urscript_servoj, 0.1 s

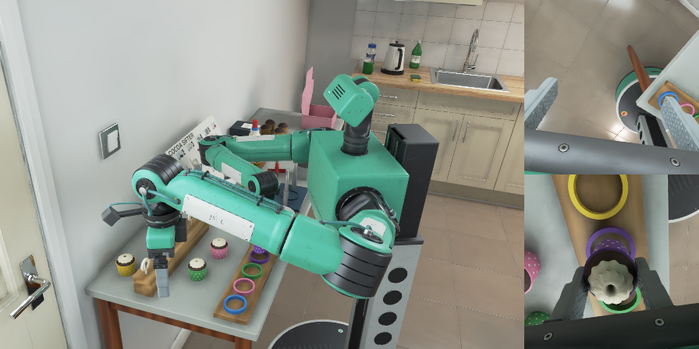R joints 82 15 -85 132 -94 97 49, 321 5 87, 1 1 -100, -92 40 0, 49. L joints 137 57 -119 87 113 -103 27, 570 434 343, 0 0 -100, 0 -100 0, 110. Torso joints 592. Camera 483 1141 930, -12 -88 -47, -99 12 4
servoj([1.4333, 0.2693, -1.4783, 2.2998, -1.6453, 1.6965, 0.8574]) # right
rq_move(142) # right
servoj([2.3874, 0.9961, -2.0765, 1.5228, 1.9781, -1.7939, 0.4629]) # left
rq_move(0) # left
set_torso([0.592])

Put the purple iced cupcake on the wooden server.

servoj([1.4204, 0.2705, -1.4955, 2.2952, -1.6689, 1.6890, 0.8510]) # right
rq_move(146) # right
